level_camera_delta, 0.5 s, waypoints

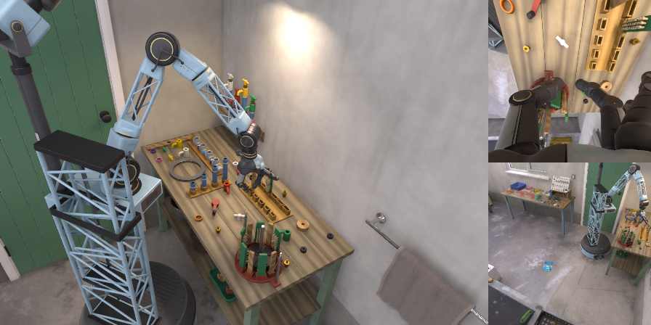R 80 1041 1227, 7 100 4, 84 -8 54, 21, tips 0 -23 176, 30 124 157, 0 21 178, -30 122 159. Base. Camera 1291, 3 59 80, 100 -5 0

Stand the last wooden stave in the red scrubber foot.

R526532706501497502499t500500500i500500500m500500500r500503497 B500500500
